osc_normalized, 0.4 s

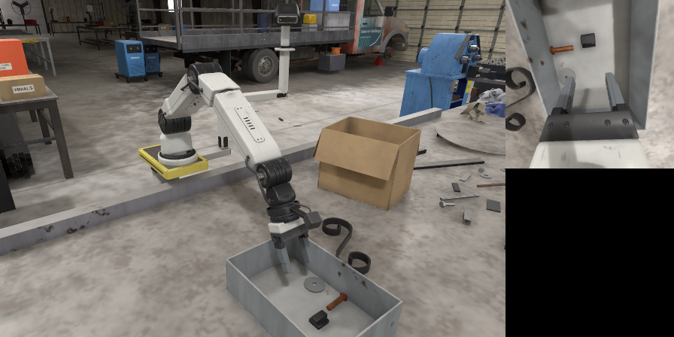R 769 -50 1021, 43 0 -90, -1 -100 0, 46. Camera 1178 -471 1488, -73 55 -41, 60 80 0

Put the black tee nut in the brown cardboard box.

[0.218, 0.003, -0.230, 0.000, 0.001, -0.014, -0.37]
